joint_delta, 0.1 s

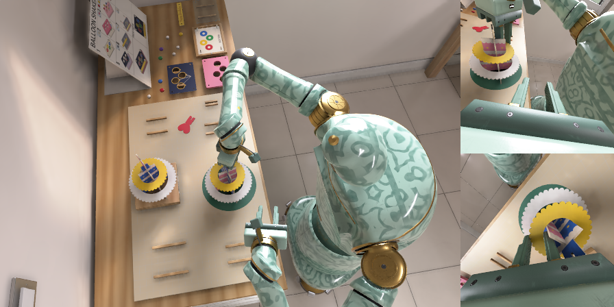R joints 121 43 -84 119 -114 121 -112, 449 -161 111, 0 1 -100, 53 85 1, 26. L joints 88 47 -54 127 -77 74 -45, 375 34 166, -28 -82 -49, -96 26 11, 33. Torso joints 176. Base. Camera 499 306 1128, -4 -44 -90, -99 16 -3

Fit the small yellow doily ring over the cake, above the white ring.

R501501500500501501498515 B500500500
